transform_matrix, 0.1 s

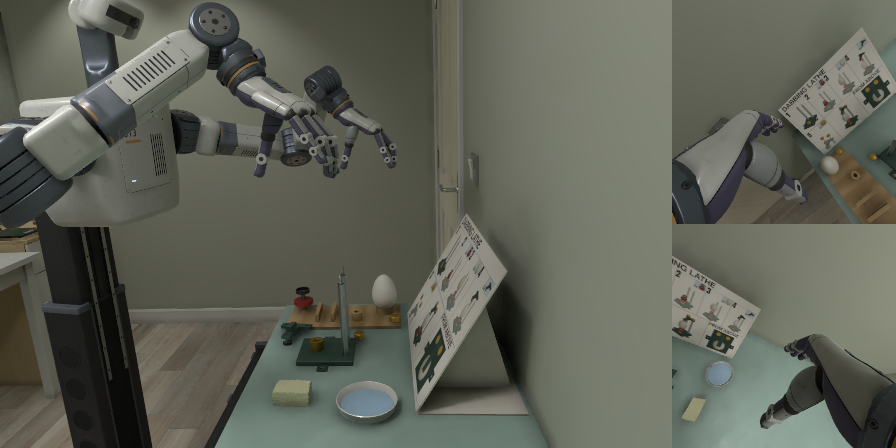R 577 -234 1252, 0 0 -100, 100 0 0, 96, tips 15 -12 123, 21 106 124, 4 106 125, -13 107 122, -28 104 102. L 571 246 1197, 0 0 -100, -100 0 0, 96, tips 15 12 123, 21 -106 124, 4 -106 125, -13 -107 122, -28 -104 102. Base. Camera 853 -914 1340, -30 93 -24, 96 29 -6
right matrix: 0.000 1.000 0.001 0.577 1.000 0.000 -0.004 -0.234 -0.004 0.001 -1.000 1.252; gripper: 0.096; thumb: 0.015 -0.012 0.123; index: 0.021 0.106 0.124; middle: 0.004 0.106 0.125; ring: -0.013 0.107 0.122; little: -0.028 0.104 0.102
left matrix: 0.002 -1.000 0.000 0.571 -1.000 -0.002 -0.004 0.246 0.004 0.000 -1.000 1.197; gripper: 0.096; thumb: 0.015 0.012 0.123; index: 0.021 -0.106 0.124; middle: 0.004 -0.106 0.125; ring: -0.013 -0.107 0.122; little: -0.028 -0.104 0.102
base: 0.000 0.000 0.000

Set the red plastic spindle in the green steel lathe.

right matrix: 0.000 1.000 0.000 0.578 1.000 0.000 -0.001 -0.239 -0.001 0.000 -1.000 1.251
left matrix: 0.001 -1.000 0.000 0.572 -1.000 -0.001 0.000 0.241 0.000 0.000 -1.000 1.198
base: 0.000 0.000 -0.001
